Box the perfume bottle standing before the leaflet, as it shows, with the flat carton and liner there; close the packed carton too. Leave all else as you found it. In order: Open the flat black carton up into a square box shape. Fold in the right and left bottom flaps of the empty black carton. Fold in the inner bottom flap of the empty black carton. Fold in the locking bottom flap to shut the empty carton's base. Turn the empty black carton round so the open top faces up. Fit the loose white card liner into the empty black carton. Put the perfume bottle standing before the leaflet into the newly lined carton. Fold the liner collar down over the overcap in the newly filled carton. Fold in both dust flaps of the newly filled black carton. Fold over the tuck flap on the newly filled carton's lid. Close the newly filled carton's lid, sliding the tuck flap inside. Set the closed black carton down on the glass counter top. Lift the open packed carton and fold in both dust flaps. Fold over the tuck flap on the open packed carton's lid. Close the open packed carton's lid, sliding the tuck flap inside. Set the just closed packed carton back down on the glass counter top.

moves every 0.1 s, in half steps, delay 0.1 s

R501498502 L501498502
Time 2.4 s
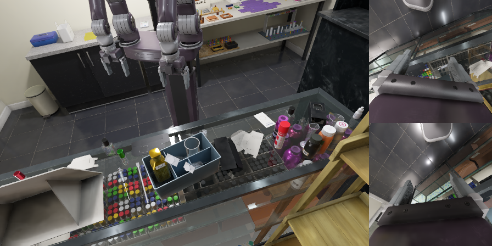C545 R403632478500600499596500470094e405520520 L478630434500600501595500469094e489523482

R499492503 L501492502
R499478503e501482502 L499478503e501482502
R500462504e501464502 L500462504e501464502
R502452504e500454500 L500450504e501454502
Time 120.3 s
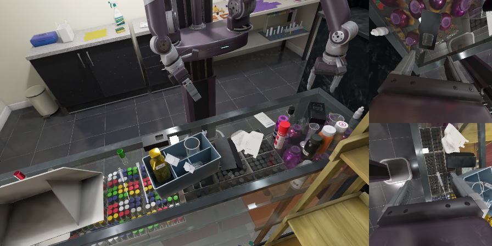C545 R500627414544589488525476406094e472515453 L629644424500600500407500536074e601536463

hold
hold
hold
hold
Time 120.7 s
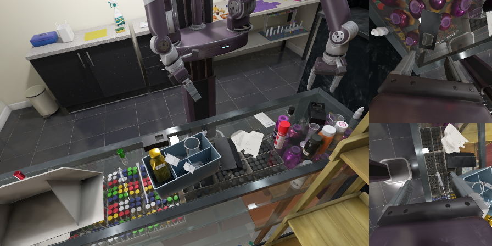C545 R499627414544589488525476406094e472515453 L629644424500600500407500536074e601536463

done
